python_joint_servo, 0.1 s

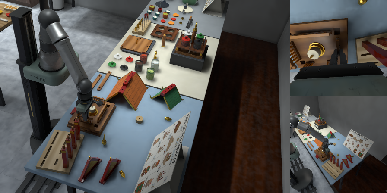R joints 55 36 21 105 -18 42 -26, 433 -319 946, -1 0 -100, 3 -100 0, 7. Torso joints 577. Base. Camera 990 -1351 2149, -17 73 -66, 95 31 10
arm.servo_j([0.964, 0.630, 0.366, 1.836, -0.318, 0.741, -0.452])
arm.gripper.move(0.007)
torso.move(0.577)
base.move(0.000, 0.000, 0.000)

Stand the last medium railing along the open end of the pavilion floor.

arm.gripper.move(0.022)
